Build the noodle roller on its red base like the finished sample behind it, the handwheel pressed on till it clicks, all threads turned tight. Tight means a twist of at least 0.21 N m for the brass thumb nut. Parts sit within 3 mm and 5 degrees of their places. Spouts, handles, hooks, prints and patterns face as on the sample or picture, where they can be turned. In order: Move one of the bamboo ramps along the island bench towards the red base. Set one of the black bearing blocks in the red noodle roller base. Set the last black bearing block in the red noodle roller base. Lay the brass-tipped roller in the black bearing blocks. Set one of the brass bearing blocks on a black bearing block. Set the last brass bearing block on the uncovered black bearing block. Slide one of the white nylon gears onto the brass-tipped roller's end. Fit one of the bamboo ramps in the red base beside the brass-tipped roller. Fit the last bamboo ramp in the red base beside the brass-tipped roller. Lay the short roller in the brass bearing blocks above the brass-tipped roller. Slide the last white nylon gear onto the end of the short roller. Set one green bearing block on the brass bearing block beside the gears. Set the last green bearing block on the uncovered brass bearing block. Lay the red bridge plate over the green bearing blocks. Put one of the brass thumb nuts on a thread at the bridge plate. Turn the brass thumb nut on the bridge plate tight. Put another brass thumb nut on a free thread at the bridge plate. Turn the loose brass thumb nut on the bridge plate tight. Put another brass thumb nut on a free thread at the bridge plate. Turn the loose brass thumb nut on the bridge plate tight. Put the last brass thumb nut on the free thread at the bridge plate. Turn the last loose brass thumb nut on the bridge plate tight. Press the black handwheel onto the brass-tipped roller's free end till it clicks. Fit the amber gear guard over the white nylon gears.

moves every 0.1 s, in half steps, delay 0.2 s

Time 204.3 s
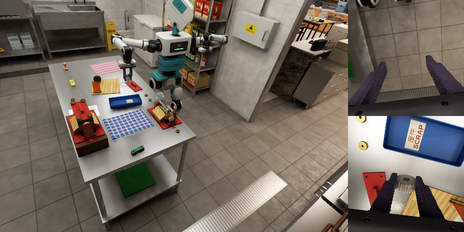C539 R430706613497599510411502455037e395647669 L588687671500600500585500552080e639638723

R603500524504494499500
R599502525504494499500
R584502522503494500500
R563500517503496500500
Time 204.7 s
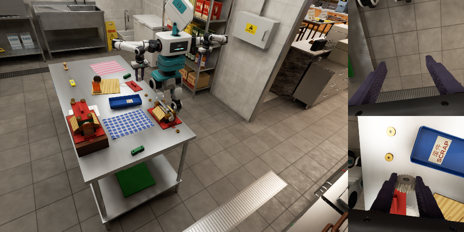C539 R454706617497599511413503451037e400653655 L588687671500600500585500552080e639638723

R534498508
R508500503
hold
R500500500
